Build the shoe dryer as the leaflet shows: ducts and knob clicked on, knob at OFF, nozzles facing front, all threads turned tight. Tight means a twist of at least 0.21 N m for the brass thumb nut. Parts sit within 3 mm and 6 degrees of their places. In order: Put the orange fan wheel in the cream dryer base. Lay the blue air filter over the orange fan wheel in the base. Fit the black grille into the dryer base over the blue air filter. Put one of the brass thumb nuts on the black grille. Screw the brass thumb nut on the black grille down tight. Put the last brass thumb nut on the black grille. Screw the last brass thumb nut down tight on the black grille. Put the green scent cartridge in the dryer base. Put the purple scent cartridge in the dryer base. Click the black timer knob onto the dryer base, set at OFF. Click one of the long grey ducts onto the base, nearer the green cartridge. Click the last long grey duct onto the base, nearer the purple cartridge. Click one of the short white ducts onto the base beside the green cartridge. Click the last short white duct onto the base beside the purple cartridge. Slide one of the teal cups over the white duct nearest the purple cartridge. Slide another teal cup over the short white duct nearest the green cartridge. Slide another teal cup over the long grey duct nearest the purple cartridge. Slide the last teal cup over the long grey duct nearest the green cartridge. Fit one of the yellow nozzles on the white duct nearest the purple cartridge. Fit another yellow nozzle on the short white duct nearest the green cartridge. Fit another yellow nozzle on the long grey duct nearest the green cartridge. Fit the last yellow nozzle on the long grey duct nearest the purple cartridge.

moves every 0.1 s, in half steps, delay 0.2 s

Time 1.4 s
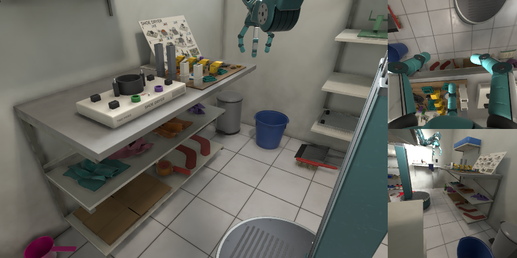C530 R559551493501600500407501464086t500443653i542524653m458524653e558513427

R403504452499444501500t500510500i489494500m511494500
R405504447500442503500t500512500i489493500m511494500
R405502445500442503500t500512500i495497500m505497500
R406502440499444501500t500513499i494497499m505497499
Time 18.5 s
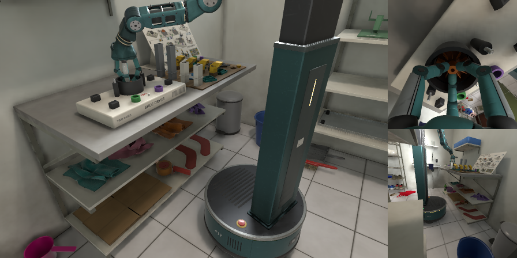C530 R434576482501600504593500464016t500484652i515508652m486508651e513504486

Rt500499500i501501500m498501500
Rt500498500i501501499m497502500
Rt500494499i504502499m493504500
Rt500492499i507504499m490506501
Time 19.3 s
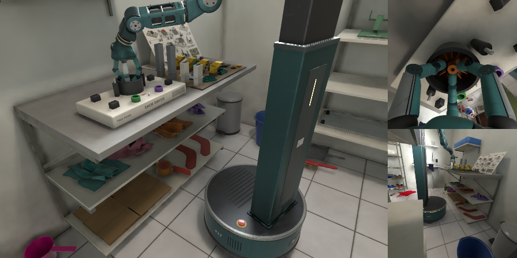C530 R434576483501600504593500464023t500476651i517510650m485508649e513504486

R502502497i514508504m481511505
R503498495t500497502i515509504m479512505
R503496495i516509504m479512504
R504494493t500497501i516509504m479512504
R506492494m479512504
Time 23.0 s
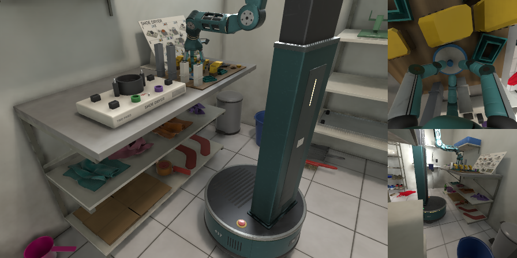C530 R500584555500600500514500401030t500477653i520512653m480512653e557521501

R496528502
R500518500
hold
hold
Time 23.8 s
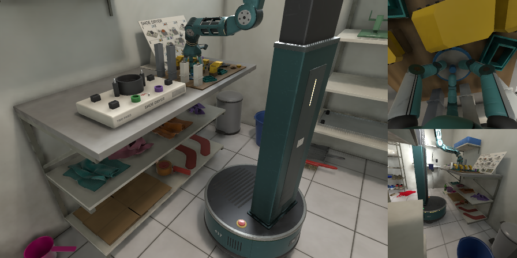C530 R498591556500600500515500401028t500478653i520511653m480511653e555521503

Rt500505500i495497500m505497500
Rt500505500i495497500m505497500
Rt500505500i499499500m502499500
Rt500505497i493496496m507496496
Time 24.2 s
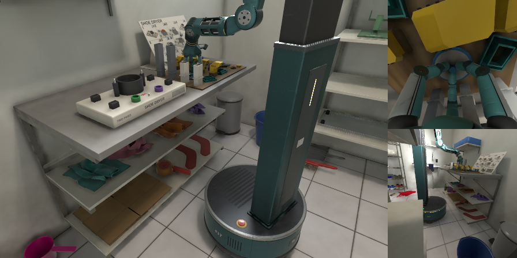C530 R498591556501600500515500401015t500485653i514508653m486508653e555521503

Rt500509494i487493492m513493492
Rt500512493i482490489m517490489
Rm516491490
Rt500512494i484491490
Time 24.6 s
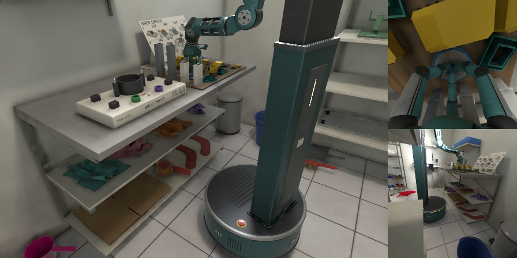C530 R498591556501600500515500401011t500487652i512507652m488507652e555521503

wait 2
R500476500
R500450500
R500424500
R500408500
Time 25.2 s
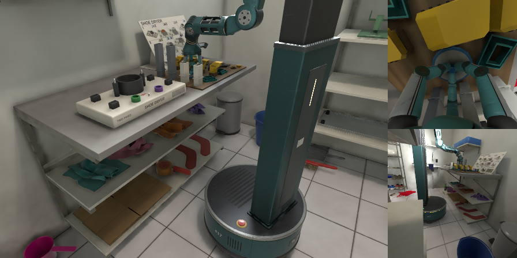C530 R498590556501600500515500401010t500487652i512507652m488507652e555521503

R500390500
R498378496
R492376486500496500500
R483386469500490500500
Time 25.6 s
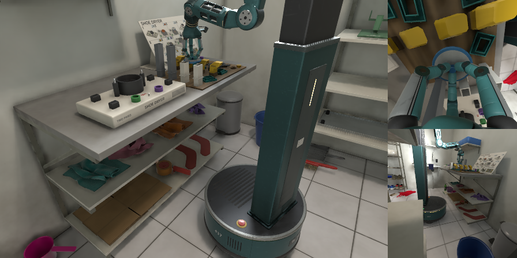C530 R498567556500600501515501401010t500487652i512507652m488507652e556521502

R467420434498482499500
R452456404498472499500
R439486390498468499500
R434504387498468499500
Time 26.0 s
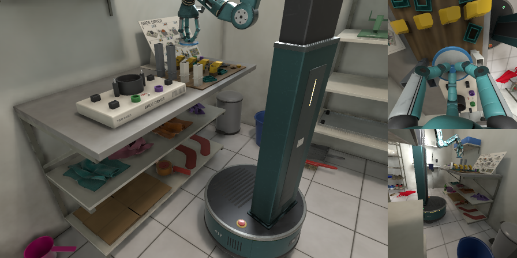C530 R494547546500600501524501403010t500487652i512507652m488507652e551520504

R427512390498468499500
R423512394498468499500
R413510398497468501500
R409510403499468502500
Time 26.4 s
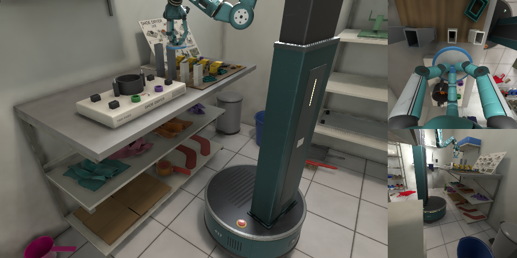C530 R479547523500600501546501411010t500487652i512507652m488507652e547520499

R406510408499470502500
R401510412499472502500
R397510414497472501500
R397512419497472501500
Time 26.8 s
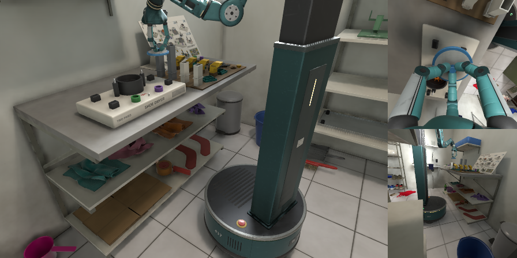C530 R460549503500600501565500424010t500487652i512507652m488507652e535516494

R406530427499476502500
R420552439499480502500
R447566460499486502500
R475566479498492503500
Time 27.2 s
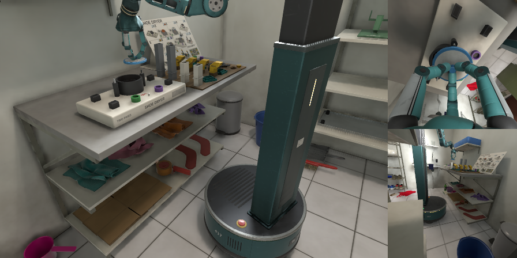C530 R440554487501600501578499437010t500487652i512507652m488507652e519508488

R492544493
hold
hold
hold
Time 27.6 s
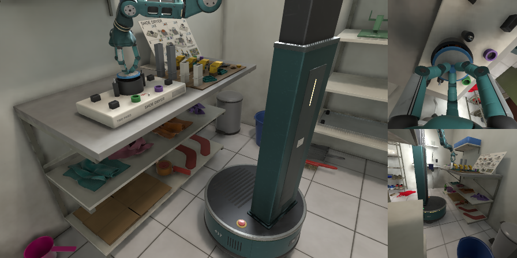C530 R435565482501600500581499441010t500487652i512507652m488507652e513504486

R500510500
R498520499
R500520500
R500516500
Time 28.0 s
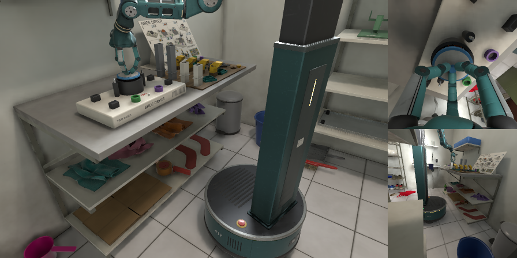C530 R435566482500600500581500441010t500487652i512507652m488507652e514504486

hold
R500504500
hold
hold
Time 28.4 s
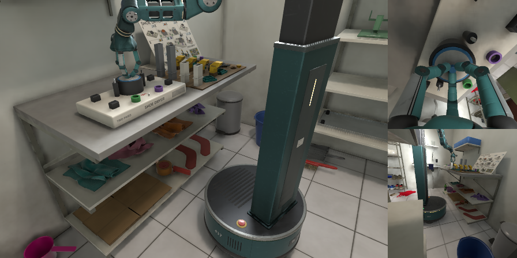C530 R435569482500600500581500441010t500487652i512507652m488507652e513504486

R500510500
R500520500
R500520500
R500516500
hold
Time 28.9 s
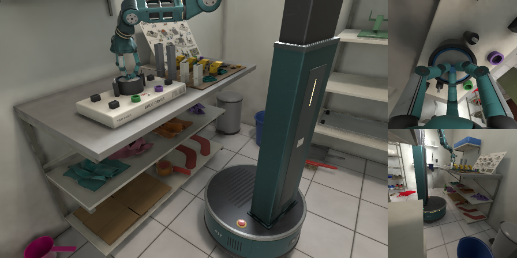C530 R435571482500600500581500441010t500487652i512507652m488507652e513503485

hold
R502502501
hold
Rt500509495i488493493m512493493
Rt500503499i496498498m504498498
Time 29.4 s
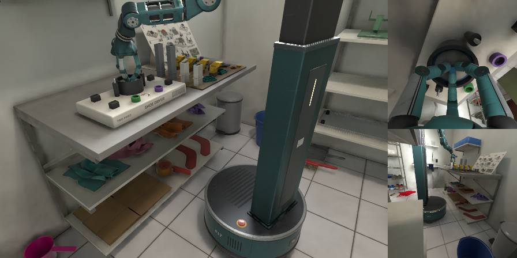C530 R434573483500600500581500441011t500487652i512507652m488507652e512503485

Rt500499500i501500500m499500500
Rt500499500i501501500
Rt500498500i501501500m499501500
Rt500498500i502501500m498501500
Rt500494500i505503500m495503500
Rt500491500i507504500m493504500
Rt500491500i508505500m492505500
Rt500493501i507504501m493504501
Rt500495501
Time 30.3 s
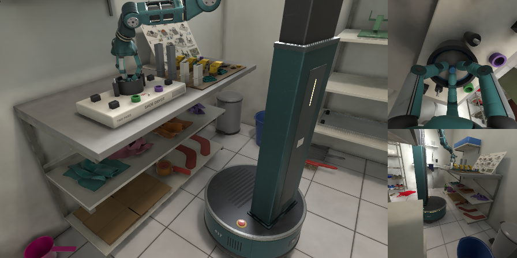C530 R435573483500600500581500441022t500480652i517510652m483510652e512503485

Rt500502500i497498499m503498499
Rt500509497i489494496m511493496
Rt500514495i483490492m517490492
hold
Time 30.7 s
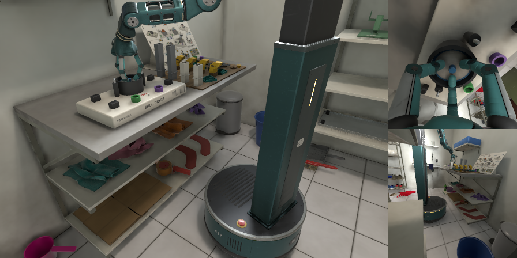C530 R435573483500600500581500441034t500475652i522512652m478512652e512503485

Rt500494503i508504504m492505504
R498492499t500488504i513507505m487508505
R498470499t500487504i514508505m486508505
R500446500t500495501i506503502m494503502
